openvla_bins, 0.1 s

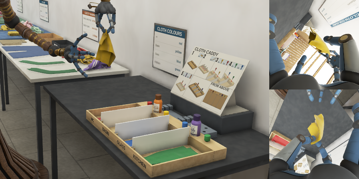R -186 -370 2278, -4 96 29, 91 -8 40, 1, tips 0 -4 176, 141 0 160, 0 16 178, -139 0 161. L -314 -225 2422, 88 16 -44, 47 -24 85, 94, tips 0 57 179, 140 0 161, 0 -57 179, -139 0 161. Base. Camera 1521, 3 -96 -29

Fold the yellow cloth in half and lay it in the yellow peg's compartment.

127 128 128 128 134 130 0 128 128 128 128 128 128 128 128 128 128 128 128 129 127 128 128 128 128 124 128 128 128 128 128 128 128 128 128 128 128 128 128 128 128
